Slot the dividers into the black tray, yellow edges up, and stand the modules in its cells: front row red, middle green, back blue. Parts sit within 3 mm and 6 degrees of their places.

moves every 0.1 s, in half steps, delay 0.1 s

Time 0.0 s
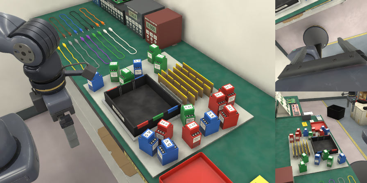C540 R450617357501600500550499413110e373531376

hold
B504498500
B515494500
B529489500
B541485500
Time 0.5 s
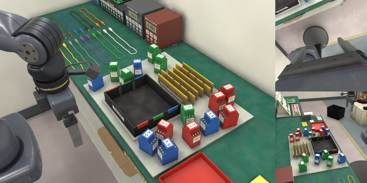C540 R457617357501600500550499413110e380531377

B549481500
B551480500
B551481501
B544483501
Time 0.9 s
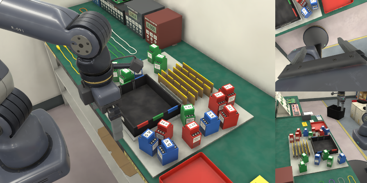C540 R478617361501600500550499413110e397531380

B534487500
B520492500
B508497500
hold
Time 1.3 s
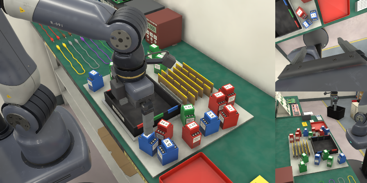C540 R492617363501600500550500413110e414531383

hold
hold
R506500513500502500460
R512500529500506500460
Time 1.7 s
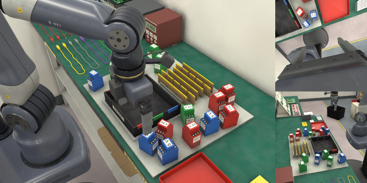C540 R492617364501600500549499413107e414531383

R520500555500510500460
R530500579500516500460
R537500594500522500460
R541500603500528500460
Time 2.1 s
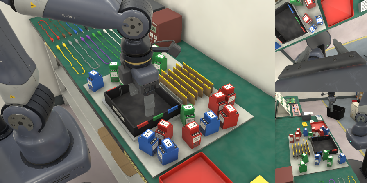C540 R498617380501600499538499408071e418531382

R537506596500534500460
R532514590502540501460
R535524593503546499464
R539534601501550498500
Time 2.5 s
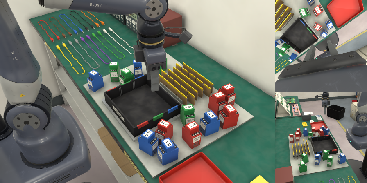C540 R506620401500600499510499400035e429531384

R542540606500554500500
R542542606502556501500
R541542603503556499500
R539542603501556498500
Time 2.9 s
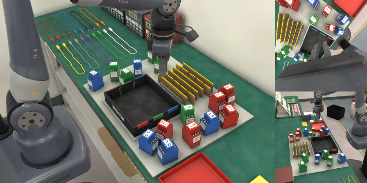C540 R515629424500600499469499405017e445535393

R540546605501556498500
R539550601501552498500
R538556598503548499500
R536560591503542499500
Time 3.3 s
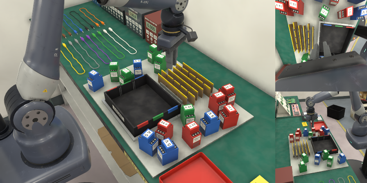C540 R523640447500600499435499424017e459544407

R533570586501536498500
R529574574501530498500
R522568551503526499500
R512556529503520499500
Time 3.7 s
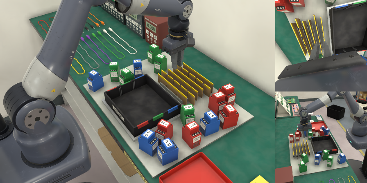C540 R530656463499600499418499442017e470557419

R505538510503512499500
R501522503501508498500
R501510498
hold
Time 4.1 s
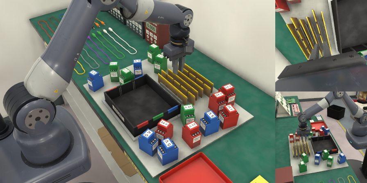C540 R530662465500600500415500448017e472559421

hold
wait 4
R499496497
hold
hold
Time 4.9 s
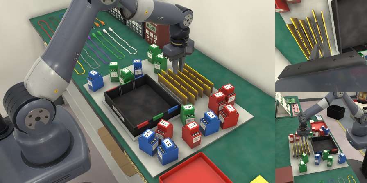C540 R530661464500600500415500448017e472559421

hold
R497508497502500501500
R495522496
R495540496
R494552498
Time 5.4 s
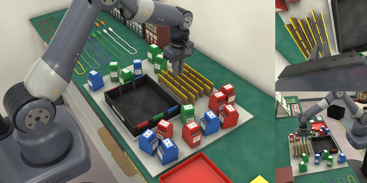C540 R530665464500600500415500448017e473561422

R494554498
R496546499
R499532497
R499520497
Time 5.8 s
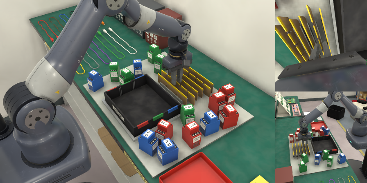C540 R529675464500600500415500448017e476565424

hold
hold
hold
R498498499501500498483
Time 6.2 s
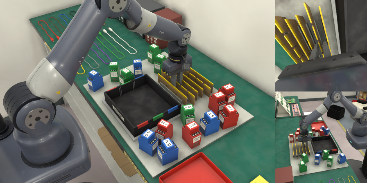C540 R529678464500600501415500448017e476566425

hold
hold
R501498498
hold
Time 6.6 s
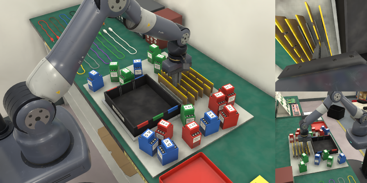C540 R529678464501600501415501448003e476566425

hold
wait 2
R497484497
R497466497
R494438494
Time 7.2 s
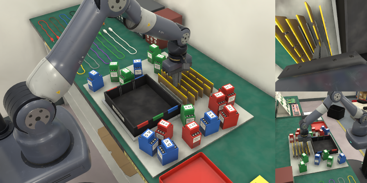C540 R529676464501600501415502448002e475564424

R485420489
R457428471
R425454453
R404474440
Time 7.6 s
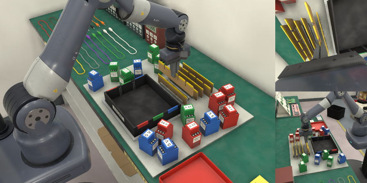C540 R525663461501600501415501448002e469556419

R400490437
R416502446
R439506460
R462508475
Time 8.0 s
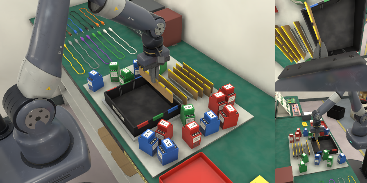C540 R503660448501600501415502448002e454543410

R479508487
R492504493
hold
hold
